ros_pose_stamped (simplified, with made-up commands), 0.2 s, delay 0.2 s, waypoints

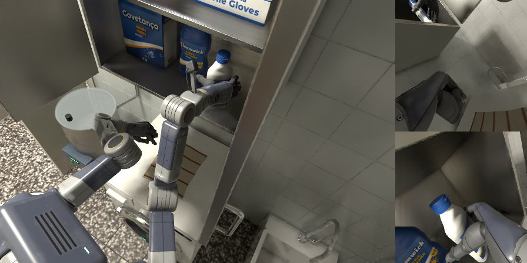R 674 -12 681, 81 47 -34, 50 -87 1, 96, tips 16 -14 123, 21 107 124, 4 106 126, -13 107 121, -27 101 104. L 573 190 280, 29 -55 -79, -37 70 -62, 0, tips 21 -44 80, 18 -47 124, 6 -44 74, -10 -40 66, -22 -39 60. Camera 100 -232 1187, 56 26 -79, 51 -86 8
right_pose: {position: {x: 0.6741, y: -0.0122, z: 0.6814}, orientation: {x: -0.791, y: -0.214, z: -0.555, w: 0.146}}
right_gripper: {position: 0.0960}
right_thumb: {thumb_x: 0.0156, thumb_y: -0.0136, thumb_z: 0.1226}
right_index: {index_x: 0.0210, index_y: 0.1068, index_z: 0.1238}
right_middle: {middle_x: 0.0037, middle_y: 0.1063, middle_z: 0.1256}
right_ring: {ring_x: -0.0129, ring_y: 0.1068, ring_z: 0.1215}
right_little: {little_x: -0.0272, little_y: 0.1014, little_z: 0.1038}
left_pose: {position: {x: 0.5727, y: 0.1901, z: 0.2799}, orientation: {x: -0.228, y: 0.917, z: -0.317, w: 0.077}}
left_gripper: {position: 0.0000}
left_thumb: {thumb_x: 0.0212, thumb_y: -0.0441, thumb_z: 0.0802}
left_index: {index_x: 0.0176, index_y: -0.0473, index_z: 0.1244}
left_middle: {middle_x: 0.0062, middle_y: -0.0435, middle_z: 0.0744}
left_ring: {ring_x: -0.0101, ring_y: -0.0403, ring_z: 0.0665}
left_little: {little_x: -0.0224, little_y: -0.0385, little_z: 0.0597}

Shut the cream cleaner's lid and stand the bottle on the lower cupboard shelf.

right_pose: {position: {x: 0.6432, y: -0.0337, z: 0.6821}, orientation: {x: -0.792, y: -0.216, z: -0.551, w: 0.150}}
right_thumb: {thumb_x: 0.0153, thumb_y: -0.0135, thumb_z: 0.1227}
right_index: {index_x: 0.0210, index_y: 0.1072, index_z: 0.1237}
right_middle: {middle_x: 0.0038, middle_y: 0.1066, middle_z: 0.1256}
right_ring: {ring_x: -0.0128, ring_y: 0.1062, ring_z: 0.1214}
right_little: {little_x: -0.0280, little_y: 0.1048, little_z: 0.1015}
left_pose: {position: {x: 0.5727, y: 0.1900, z: 0.2800}, orientation: {x: -0.226, y: 0.918, z: -0.317, w: 0.078}}
left_thumb: {thumb_x: 0.0213, thumb_y: -0.0446, thumb_z: 0.0810}
left_index: {index_x: 0.0175, index_y: -0.0482, index_z: 0.1250}
left_middle: {middle_x: 0.0060, middle_y: -0.0433, middle_z: 0.0741}
left_ring: {ring_x: -0.0101, ring_y: -0.0403, ring_z: 0.0664}
